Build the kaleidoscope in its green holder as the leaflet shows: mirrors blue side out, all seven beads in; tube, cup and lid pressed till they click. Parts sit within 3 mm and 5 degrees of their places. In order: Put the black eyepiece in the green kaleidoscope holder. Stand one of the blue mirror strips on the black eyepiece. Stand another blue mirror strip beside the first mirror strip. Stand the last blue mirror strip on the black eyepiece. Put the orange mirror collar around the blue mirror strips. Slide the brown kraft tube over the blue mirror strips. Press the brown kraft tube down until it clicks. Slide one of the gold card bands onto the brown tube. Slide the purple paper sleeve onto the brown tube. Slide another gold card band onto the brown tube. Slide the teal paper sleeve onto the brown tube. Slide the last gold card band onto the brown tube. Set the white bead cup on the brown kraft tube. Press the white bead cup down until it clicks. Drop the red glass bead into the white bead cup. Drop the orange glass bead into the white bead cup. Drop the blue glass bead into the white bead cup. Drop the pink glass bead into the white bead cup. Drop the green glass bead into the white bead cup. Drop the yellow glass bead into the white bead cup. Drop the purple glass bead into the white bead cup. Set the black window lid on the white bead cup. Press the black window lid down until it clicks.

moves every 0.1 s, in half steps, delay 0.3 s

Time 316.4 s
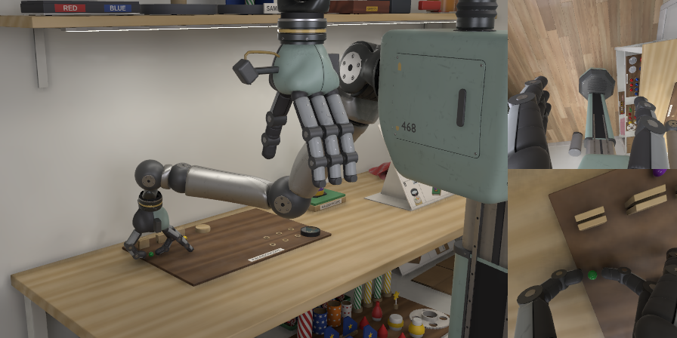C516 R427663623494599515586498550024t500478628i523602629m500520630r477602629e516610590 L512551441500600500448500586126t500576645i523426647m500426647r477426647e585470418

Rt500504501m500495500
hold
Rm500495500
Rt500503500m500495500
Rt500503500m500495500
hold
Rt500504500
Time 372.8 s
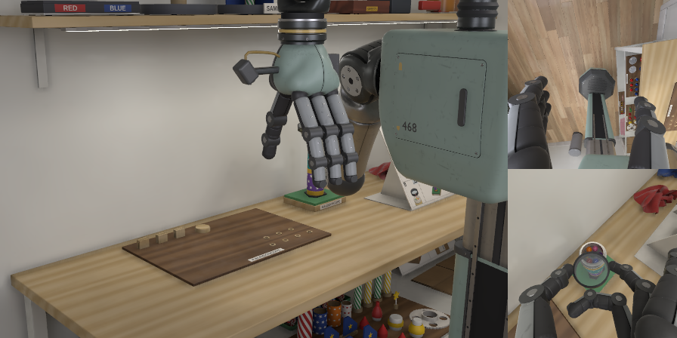C516 R544605737499572569600501501052t500462645i523604628m500532647r477478598e551605619 L512551441500600500448500586126t500576645i523426647m500426647r477426647e584470418

R505500521498500500500
R506502542496500499500
R505504546
R503510536498500500500e500480524
R505510519
R505506503
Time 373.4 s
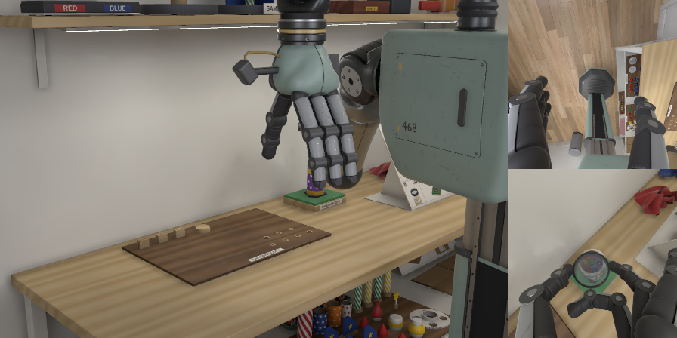C516 R545606743500573568600500501052t500462645i523604628m500532647r477478598e550602622 L512551441500600500448500586126t500576645i523426647m500426647r477426647e584470418

R503502495
R503502491
R501504494506500499500
R502504498512500500500
R504506497512500500500
